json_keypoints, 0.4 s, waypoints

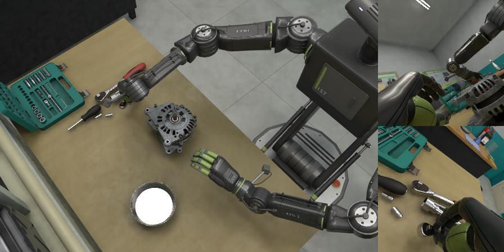R 561 -536 802, 0 1 -100, -19 -98 -1, 0, tips 15 42 123, 24 58 126, 6 46 122, -10 43 55, -22 42 50. L 530 -151 872, 23 -84 -49, -12 48 -87, 29, tips 15 -34 125, 21 -78 125, 4 -78 126, -12 -78 122, -30 -79 109. Camera 855 181 1968, -30 -37 -88, -76 65 -1
{"right": {"points": [561.3, -537.7, 922.0, 562.8, -526.1, 802.2, 559.0, -545.8, 801.9], "thumb": [15.4, 42.1, 122.7], "index": [24.0, 57.7, 125.8], "middle": [6.1, 46.2, 121.7], "ring": [-9.9, 43.1, 55.3], "little": [-22.4, 41.6, 50.4]}, "left": {"points": [501.7, -50.0, 931.2, 526.8, -139.1, 851.1, 532.7, -162.3, 893.5], "thumb": [15.0, -34.0, 124.5], "index": [21.4, -77.8, 125.3], "middle": [4.4, -77.6, 125.6], "ring": [-12.3, -78.1, 121.9], "little": [-29.6, -79.4, 109.4]}}

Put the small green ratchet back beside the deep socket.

{"right": {"points": [559.9, -536.6, 913.6, 563.1, -525.2, 793.8, 556.0, -543.9, 793.5], "thumb": [17.3, 58.8, 115.0], "index": [20.8, 42.9, 119.7], "middle": [5.6, 43.1, 120.0], "ring": [-10.2, 42.7, 55.7], "little": [-21.2, 41.1, 51.5]}, "left": {"points": [501.6, -50.4, 931.1, 526.7, -139.9, 851.6, 532.5, -162.4, 892.9], "thumb": [15.1, -34.4, 124.3], "index": [21.4, -77.4, 125.4], "middle": [4.5, -76.5, 124.3], "little": [-29.6, -78.8, 109.5]}}
